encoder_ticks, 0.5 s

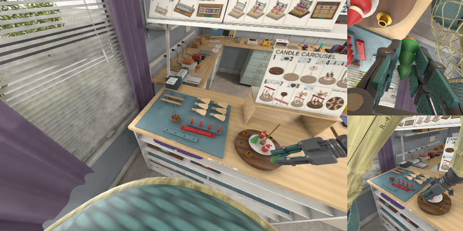R joints 157 36 -11 127 10 -43 51, 510 -300 159, -10 64 -76, -99 -15 0, 23. Torso joints 670. Camera 124 29 659, 64 26 -72, 38 -93 0
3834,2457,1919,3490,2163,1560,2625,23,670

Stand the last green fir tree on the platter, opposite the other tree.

3780,2474,1923,3387,2220,1573,2664,10,670
